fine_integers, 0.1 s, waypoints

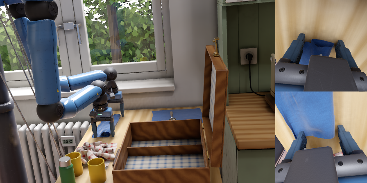R 303 -54 16, 0 0 -100, 84 -54 0, 72. L 446 153 17, 0 0 -100, 84 -54 0, 72. Base. Camera -185 -1514 659, 41 87 -28, 89 -45 -10
30317,-5386,1591,27580,15043,42,7216,44619,15287,1655,27544,15009,7,7177,0,0,0

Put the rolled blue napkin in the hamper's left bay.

30337,-5379,1389,27561,15021,73,7216,44630,15277,1446,27579,15045,-23,7177,-6,12,8
